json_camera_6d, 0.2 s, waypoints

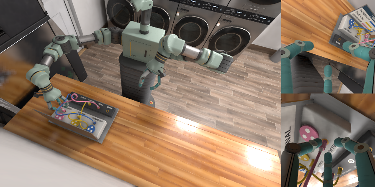R -511 85 812, 8 73 68, 41 -65 64, 31, tips 0 -23 147, 20 11 147, -21 12 147. L 24 -51 694, -46 76 46, -59 12 -80, 66, tips 0 41 143, 36 -21 143, -35 -20 143. Base. Camera 866, 8 -53 -85
{"right": {"position": [-0.511, 0.085, 0.812], "rotation": [-0.909, -0.224, 0.352, 0.408, -0.648, 0.644], "gripper": 0.031, "thumb": [0.000, -0.023, 0.147], "index": [0.020, 0.011, 0.147], "middle": [-0.021, 0.012, 0.147]}, "left": {"position": [0.024, -0.051, 0.694], "rotation": [0.663, 0.637, -0.394, -0.590, 0.120, -0.798], "gripper": 0.066, "thumb": [0.000, 0.041, 0.143], "index": [0.036, -0.021, 0.143], "middle": [-0.035, -0.020, 0.143]}, "base": [0.000, 0.000, 0.000]}

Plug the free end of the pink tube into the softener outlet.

{"right": {"position": [-0.543, 0.039, 0.797], "rotation": [-0.903, -0.226, 0.364, 0.420, -0.637, 0.646], "gripper": 0.030, "thumb": [0.000, -0.023, 0.147], "index": [0.020, 0.011, 0.147], "middle": [-0.020, 0.011, 0.146]}, "left": {"position": [0.024, -0.051, 0.694], "rotation": [0.663, 0.637, -0.395, -0.590, 0.119, -0.798], "gripper": 0.066, "thumb": [0.000, 0.041, 0.143], "index": [0.036, -0.021, 0.143], "middle": [-0.036, -0.020, 0.143]}, "base": [0.000, 0.000, 0.000]}
